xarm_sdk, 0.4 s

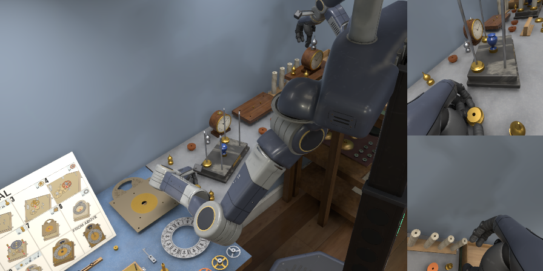R 402 -575 1063, 0 0 -100, 79 -61 0, 37, tips 15 21 124, 23 72 125, 6 73 125, -10 41 66, -22 39 59. L 449 155 818, -29 -23 -93, -59 81 -1, 16, tips 17 -24 107, 17 -67 108, 6 -44 70, -10 -41 62, -21 -40 56. Base. Camera -199 930 1889, 47 -61 -63, -82 -57 -7
right.set_servo_cartesian([402.1, -575.0, 1062.6, 179.9, 0.2, 52.2])
right.set_gripper_position(324)
right.move_thumb(14.8, 20.9, 123.9)
right.move_index(23.5, 72.3, 125.1)
right.move_middle(6.0, 72.7, 125.0)
right.move_ring(-9.6, 40.6, 65.8)
right.move_little(-21.7, 39.3, 59.3)
left.set_servo_cartesian([449.2, 155.0, 818.1, -179.2, -21.9, -144.1])
left.set_gripper_position(140)
left.move_thumb(17.3, -24.5, 106.7)
left.move_index(17.2, -66.7, 107.9)
left.move_middle(6.3, -43.9, 70.3)
left.move_ring(-9.6, -40.5, 62.3)
left.move_little(-20.8, -39.7, 56.0)
base.move(0.0, 0.0, 0.0)

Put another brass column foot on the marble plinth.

right.set_servo_cartesian([402.0, -575.1, 1062.7, 179.9, 0.2, 52.2])
right.set_gripper_position(327)
right.move_thumb(14.7, 21.0, 123.9)
right.move_index(23.4, 71.8, 125.0)
right.move_middle(6.0, 72.1, 124.9)
right.move_ring(-9.7, 40.2, 65.6)
right.move_little(-21.5, 39.3, 59.3)
left.set_servo_cartesian([434.4, 141.7, 879.0, -178.8, -21.8, -137.1])
left.set_gripper_position(7)
left.move_thumb(17.3, -27.5, 104.8)
left.move_index(18.2, -61.2, 106.0)
left.move_middle(6.3, -43.9, 65.3)
left.move_ring(-9.5, -41.0, 58.0)
left.move_little(-20.8, -39.9, 52.8)
base.move(0.2, 0.0, 0.0)
